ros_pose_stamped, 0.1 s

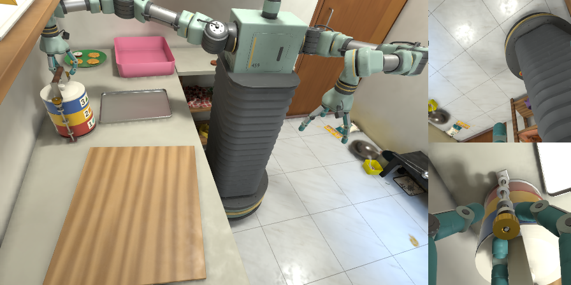R 7 -821 210, 0 0 -100, 70 71 0, 37, tips 0 -26 146, 23 13 147, -23 14 146. L 438 114 238, 0 0 -100, 0 -100 0, 142, tips 0 82 147, 71 -41 147, -71 -41 147. Base. Camera 987 -434 732, -70 20 -69, 18 98 10
right_pose: {position: {x: 0.0067, y: -0.8210, z: 0.2096}, orientation: {x: 0.381, y: 0.924, z: 0.001, w: 0.001}}
right_gripper: {position: 0.0370}
right_thumb: {thumb_x: 0.0000, thumb_y: -0.0260, thumb_z: 0.1461}
right_index: {index_x: 0.0231, index_y: 0.0129, index_z: 0.1465}
right_middle: {middle_x: -0.0232, middle_y: 0.0138, middle_z: 0.1463}
left_pose: {position: {x: 0.4380, y: 0.1136, z: 0.2375}, orientation: {x: -1.000, y: 0.000, z: 0.001, w: 0.001}}
left_gripper: {position: 0.1421}
left_thumb: {thumb_x: 0.0000, thumb_y: 0.0820, thumb_z: 0.1466}
left_index: {index_x: 0.0711, index_y: -0.0410, index_z: 0.1465}
left_middle: {middle_x: -0.0711, middle_y: -0.0410, middle_z: 0.1465}
base: {forward: 0.0000, left: 0.0000, turn_left: 0.000}

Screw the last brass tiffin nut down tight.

right_pose: {position: {x: 0.0072, y: -0.8215, z: 0.2101}, orientation: {x: 0.382, y: 0.924, z: 0.000, w: 0.001}}
right_gripper: {position: 0.0311}
right_thumb: {thumb_x: 0.0000, thumb_y: -0.0220, thumb_z: 0.1461}
right_index: {index_x: 0.0191, index_y: 0.0109, index_z: 0.1465}
right_middle: {middle_x: -0.0192, middle_y: 0.0118, middle_z: 0.1463}
left_pose: {position: {x: 0.4382, y: 0.1137, z: 0.2374}, orientation: {x: -1.000, y: 0.000, z: 0.000, w: 0.001}}
base: {forward: -0.0002, left: 0.0000, turn_left: 0.000}
